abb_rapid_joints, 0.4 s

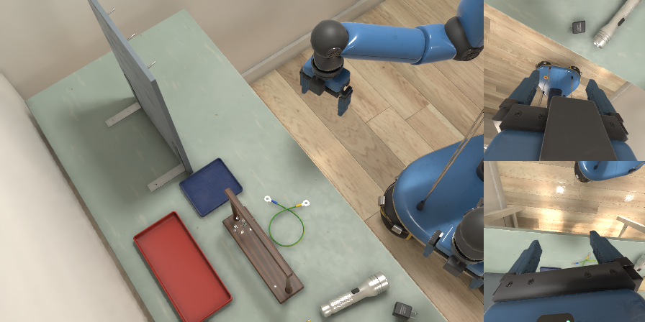R joints 39 3 112 0 -115 -39, 360 -445 180, 0 0 -100, 0 100 0, 94. L joints -26 25 82 0 -107 26, 531 -6 182, 0 0 -100, 0 -100 0, 94. Torso joints 797. Base. Camera 969 -58 1338, -28 -34 -90, -63 77 -9
T_ROB_R: MoveAbsJ [39.0,3.2,112.1,0.0,-115.1,-39.0], vmax, fine, tool0;
T_ROB_R: g_MoveTo 94.0;
T_ROB_L: MoveAbsJ [-25.9,25.1,81.7,0.0,-106.9,25.9], vmax, fine, tool0;
T_ROB_L: g_MoveTo 94.0;
Set_torso [797.0];
Set_base [0.0,0.0,0.0];

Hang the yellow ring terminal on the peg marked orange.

T_ROB_R: MoveAbsJ [33.9,5.9,104.6,0.9,-109.3,-28.3], vmax, fine, tool0;
T_ROB_R: g_MoveTo 50.1;
T_ROB_L: MoveAbsJ [-26.1,25.2,81.6,-0.1,-106.9,26.1], vmax, fine, tool0;
Set_base [0.1,0.1,0.0];
